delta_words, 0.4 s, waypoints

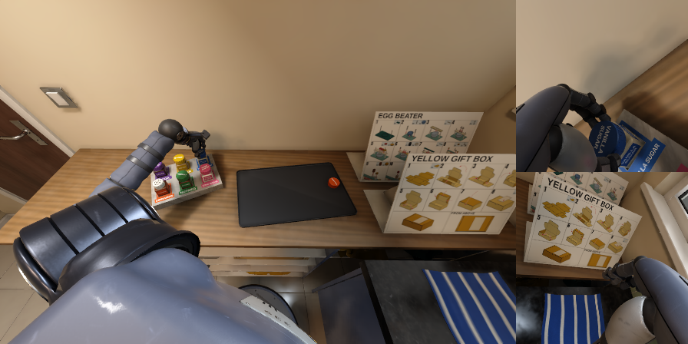R 499 265 -13, 0 100 0, 55 0 83, 96, tips 15 -12 123, 21 106 124, 4 106 125, -13 107 122, -28 104 102. L -259 536 558, 0 100 0, -5 0 -100, 37, tips 16 -21 124, 24 -73 125, 6 -74 125, -10 -41 58, -21 -41 52. Base. Head 34 50. Camera 634, 0 77 64, 100 0 0

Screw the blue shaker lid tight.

R right 0 tipaway 0 L left 1 cw 37 tipright 1 close 15t501474492i498514497m500513496r500500499l500499499 B500500500 E500500
